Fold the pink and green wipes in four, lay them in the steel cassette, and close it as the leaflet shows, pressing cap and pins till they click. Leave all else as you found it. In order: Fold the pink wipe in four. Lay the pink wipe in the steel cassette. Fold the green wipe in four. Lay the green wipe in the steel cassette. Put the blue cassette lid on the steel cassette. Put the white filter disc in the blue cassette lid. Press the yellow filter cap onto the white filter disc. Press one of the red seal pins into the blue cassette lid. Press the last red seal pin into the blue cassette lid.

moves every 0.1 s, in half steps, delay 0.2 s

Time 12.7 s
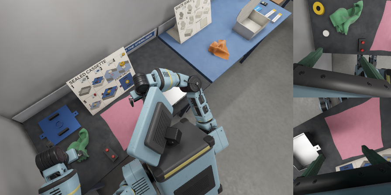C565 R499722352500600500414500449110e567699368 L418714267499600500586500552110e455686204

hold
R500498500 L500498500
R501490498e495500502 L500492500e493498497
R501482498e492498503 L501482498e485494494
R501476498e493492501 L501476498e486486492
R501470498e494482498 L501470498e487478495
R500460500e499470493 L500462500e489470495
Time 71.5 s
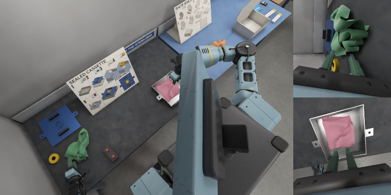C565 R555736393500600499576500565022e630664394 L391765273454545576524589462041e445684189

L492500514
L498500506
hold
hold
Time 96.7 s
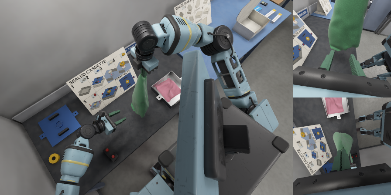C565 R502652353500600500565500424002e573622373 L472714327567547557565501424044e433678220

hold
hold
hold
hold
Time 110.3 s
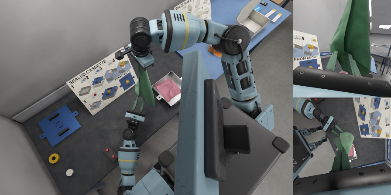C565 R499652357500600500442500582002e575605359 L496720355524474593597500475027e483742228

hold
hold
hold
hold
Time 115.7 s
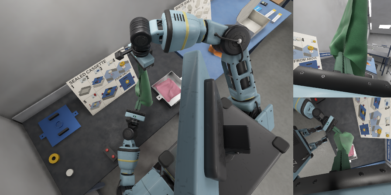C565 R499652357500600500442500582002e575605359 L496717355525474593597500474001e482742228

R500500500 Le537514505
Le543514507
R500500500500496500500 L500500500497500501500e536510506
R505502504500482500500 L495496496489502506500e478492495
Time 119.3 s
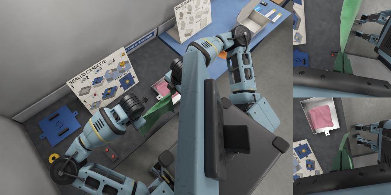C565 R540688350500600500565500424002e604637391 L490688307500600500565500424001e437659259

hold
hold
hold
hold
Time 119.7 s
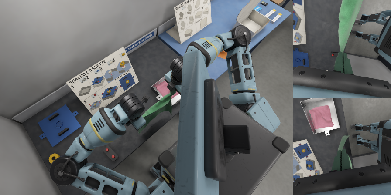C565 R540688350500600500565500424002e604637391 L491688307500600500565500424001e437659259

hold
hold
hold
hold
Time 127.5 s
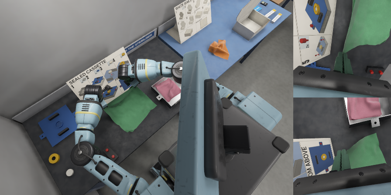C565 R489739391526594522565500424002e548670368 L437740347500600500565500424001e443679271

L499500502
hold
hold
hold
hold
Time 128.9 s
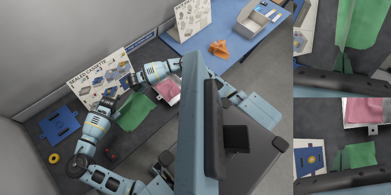C565 R500747385519594530575506434002e559668378 L455748333495600504575506434001e439683259

R544554462516500519500 L541552463516500519500
R540550467517500518500 L537548468517500518500
R533542473515500517500 L533542473515500517500
R527538477513500516500 L527540477513500516500
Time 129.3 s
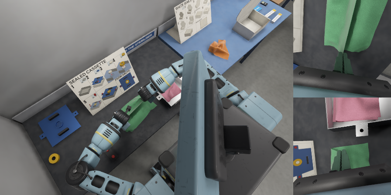C565 R510758377506591540573523436002e566669383 L465758325483598514573522436001e438689252

R525538480512500514500 L524538479514500514500
R522534483512500512500 L520532482512500514500
R518528483511500511500 L517526485511500511500
R510516491506500507500 L512516492506500507500
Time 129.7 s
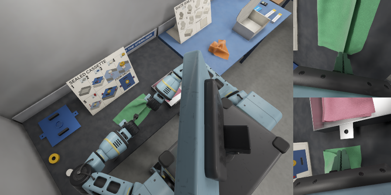C565 R515766372496587549570537439002e568674383 L471767320472593524570537439001e440696248

hold
L500500500
hold
hold
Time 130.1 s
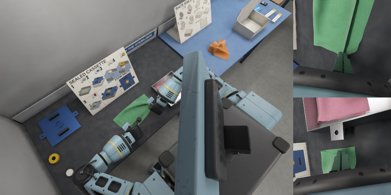C565 R517769370493585552568542441002e568677383 L473769318468591527568542440001e441700248

hold
hold
L499500497
hold
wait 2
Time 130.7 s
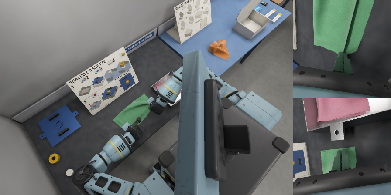C565 R517769370493585552568542440002e568677383 L472769318468591527568542440001e441700247

R508502497 L503500497
R516502492 L507500494
R519504491 L510500491
R516502492e499498502 L508500492
R510502496e496496498 Le497496503
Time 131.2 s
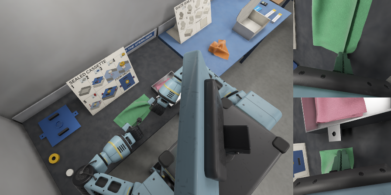C565 R519769369492585552569542441002e568677383 L473769317469591527569542440001e441700247

L499500497
R502500501
hold
R502500501500500500528 L500502500500500500528
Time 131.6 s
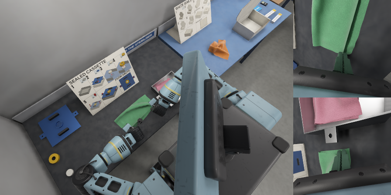C565 R520769368492585552568542441002e568677383 L474769317469591527568542440001e441699248

hold
L500500500
hold
R503502497501500498500 L501498498
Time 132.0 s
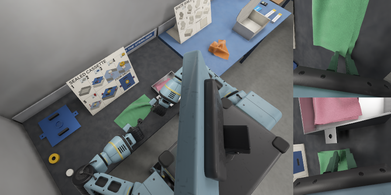C565 R520769368492585552568543441028e569677383 L474769317469591527568542440027e441700247

R509488489 L508484492
R514472482 L512468486502498501500
R511458485497490497500 L512456486503490497500
R506458490492478492500 L510456491505478493500
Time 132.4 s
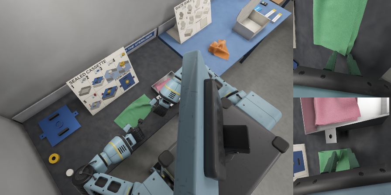C565 R522767367493585552569542441030e568676383 L475767315469591528568542440029e441699247

R494468498490470492500 L507468503510462487500
R482482506489466489500 L507482514511452483500
R465492516487454484500 L504494517511456485500
R451498525484442481500 L504498517510464487500e507510509
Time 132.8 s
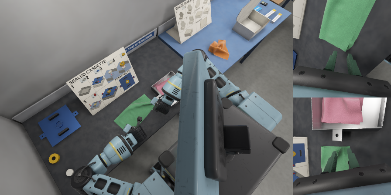C565 R522759365489588546580536451030e571669386 L477759314469592526582539458029e440699246

R445500529482438482500 L503500514509468489500
R445500529482438482500 L503500514509468489500
R448500526482440482500 L505500515510464487500
R451498523483442482500 L507500520511458485500
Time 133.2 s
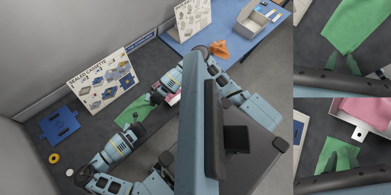C565 R512759370486594530597519486030e573663387 L478759318471593524593533485029e442701248

R455498516483440482500 L509500525514448482500
R456500508483440482500 L514502530515440478500
R445502492485446483500 L523502538515444480500e525528528
R431504474488454486500 L537502546513452484500e532526543
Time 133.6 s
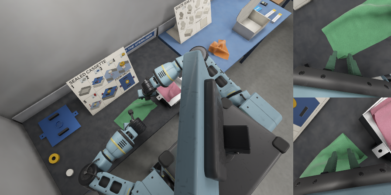C565 R502759375491599512596506527030e570663385 L480759323475594523595521521029e445706250

R428506455492462488500 L555502555510460487500
R433506448493468491500e431530441 L571504564510464487500
R448504453494476493500 L568506556508472490500
R464502466495482496500 L550504542507480494500
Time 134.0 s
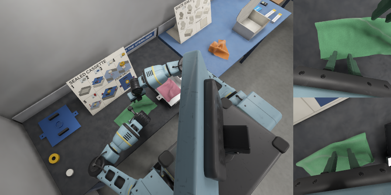C565 R487760368499600501583500556030e559670377 L489759333478595523584506554029e453713258

R480502481497490497500 L527500524503490497500
L510500508501496498500
L502500501
hold
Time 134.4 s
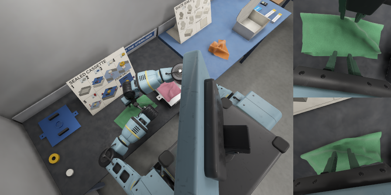C565 R481760362503600498576499565030e550675369 L498760341479595523576501565029e462718268

R500500500500500500506 L500502500502500501506
R496506500500496500500 L499514497502492501500
R491514501499494502500 L496528494500482500500
R486522503499492502500 L497540492501474498500
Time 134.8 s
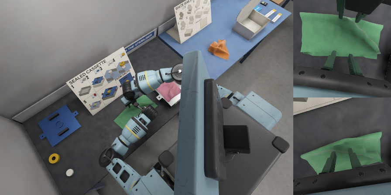C565 R481760362503600498576499565036e550675368 L498761341479595524575500566035e463718268

R483524504501490503500 L497544492501474498500
R487526501502492501500 L498540495500482500500e511514494
R493524501 L499532497e506506496
R498524499 L500520500e503504497
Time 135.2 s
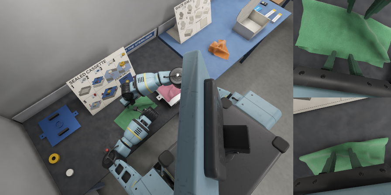C565 R478765362502600498572500570036e548679365 L497769339476595519563500578035e466722266

R500524500 Le501502498
R500524500
R497520501
R499514502500500500500
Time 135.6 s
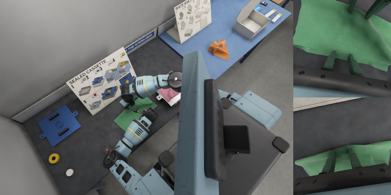C565 R477771362502600498571500570036e546684362 L497772339475595519562500579035e467723266

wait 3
L500502500
R500504500
L500504500
hold
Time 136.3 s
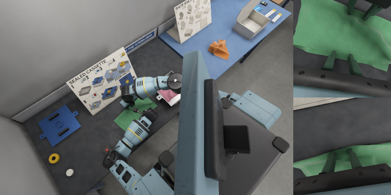C565 R477772362502600498571500570036e546685361 L497772339476595519562500579035e467723266

hold
R500502500500500500490 L500502500500500500490
R500502500500500500490 L500502500500500500490
R500502500500500500490 L500502500500500500490
R500502500500500500490 L500502500500500500490
R500502500500500500490 L500502500500500500490
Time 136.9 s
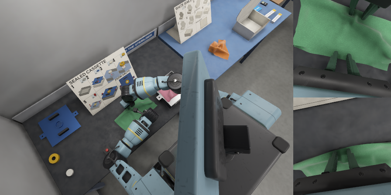C565 R477772362502600498571500570026e546685361 L498773339476595520562500579026e467723266

R501502498498500499492 L500502500500500500492
R501502498498500499493 L500502500500500500495
hold
R500502500
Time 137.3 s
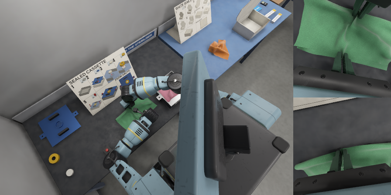C565 R477772362502600498571500570008e546685361 L498772339476595520562499579007e467723266

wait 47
R500500500 L498500499
hold
hold
hold
hold
R500500500500500500495
hold
hold
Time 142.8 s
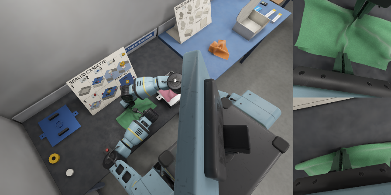C565 R477772362502600498571500570005e546685361 L497772339476595520562499579003e467723266

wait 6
R500480500 L500478500
R500454500 L500454500
R500430500e508444527 L500432500
R503422497e509438525 L502422496
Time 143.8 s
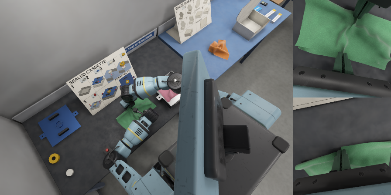C565 R477771362503600498571500570002e546684362 L497771339476595520562499579003e466723266

R503414493e511440522 L501414492498504499500e481466520
R503408488496502498500e510442517 L503410488496510498500e464442524
R503408482497506497500e508442512 L503412482496514498500e450420527
R505404478495506496500e507442509 L503414477496516498500e447406524
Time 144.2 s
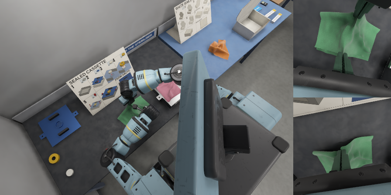C565 R477754361502600498571500570002e548672367 L498754338476595520563499578003e463718269

R505406478495506496500e507444505 L501418477494516498500e453406520
R504410480497506497500 L502422479494514498500e462410514
R503430482497504497500 L502440484496512498500e470424509
R503450488 L501458487498508499500e479440504
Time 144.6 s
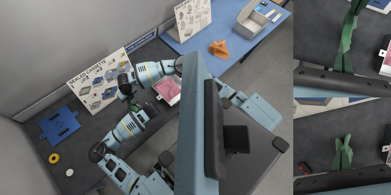C565 R478733357504600495574501567002e550659370 L498735334479596521571500570003e453699274

R502476494 L500480494e488468502
L500492500499502497500
hold
L500500500
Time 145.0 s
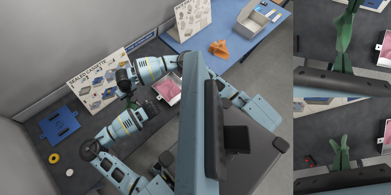C565 R479722354505600494575500566002e551653369 L499726331482596521575500566003e448687275

hold
hold
L502500501
hold
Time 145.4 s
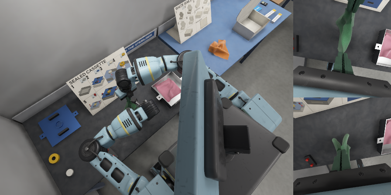C565 R479722354505600494575500566002e551653369 L499726331482596520576500565003e448687275

hold
hold
hold
hold
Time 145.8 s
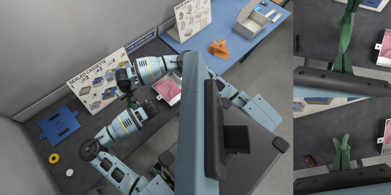C565 R479722354505600494575500566002e551653369 L499726332482596520576500565003e448687276

hold
hold
hold
hold
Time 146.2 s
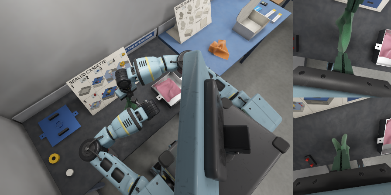C565 R479722354505600494575500566002e551653369 L499726332482596520576500565003e448687276

B500499500
B500495500
B500490500
B500484500
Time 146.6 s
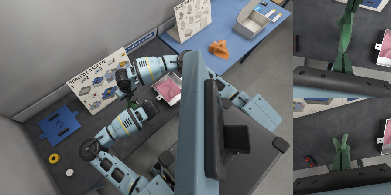C565 R479722354505600494575500566002e551653369 L499726332482596521576500565003e448687276

B500479500
B500474499
B500470499
B500467500
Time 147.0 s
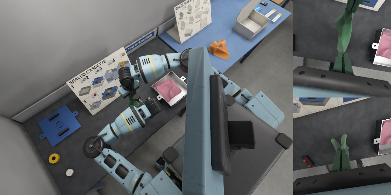C565 R484722358505600494575500566002e556653373 L504726336483596521576500565003e453687280

B500465500
B499464500
B499464499
B500464499
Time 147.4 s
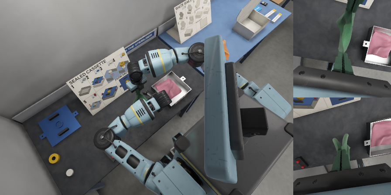C565 R495722367505600494575500566002e567653382 L514726345483596521576500565003e464687289

B500465500
B500468500
B500471500
B500474499
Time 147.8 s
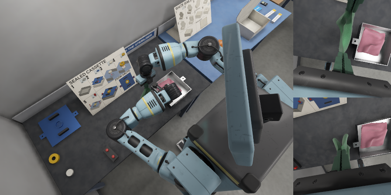C565 R507722378505600494575500566002e579653392 L527726355482596521576500565003e476687299

B500479500
B500484500
B500489500
hold
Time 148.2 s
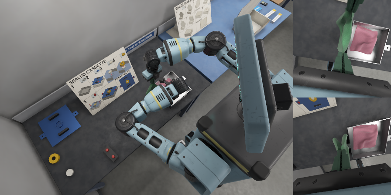C565 R516722385505600494575500566002e587653400 L536726362482596520576500565003e484687306

hold
hold
hold
hold
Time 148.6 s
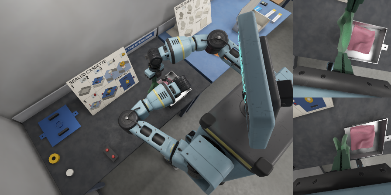C565 R518722387505600494575500566002e590653402 L538726364482596520576500565003e486687308

hold
hold
L500500500
hold
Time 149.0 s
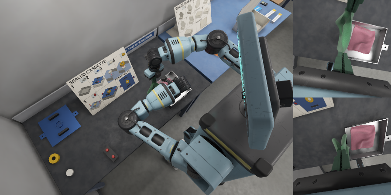C565 R518722387505600494575500566002e589653401 L537726364482596521576500565003e486687308

hold
hold
hold
hold
